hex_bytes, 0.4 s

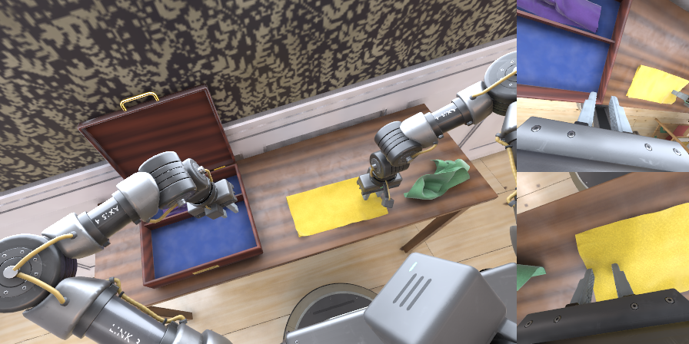R 243 869 382, -1 100 0, -98 -1 -20, 33. L -183 692 282, 21 98 5, 94 -22 28, 24. Base. Camera 883, -13 86 49, 99 15 0

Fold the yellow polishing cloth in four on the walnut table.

7F981A8017FE803802CF8800800800800800800C79800800800
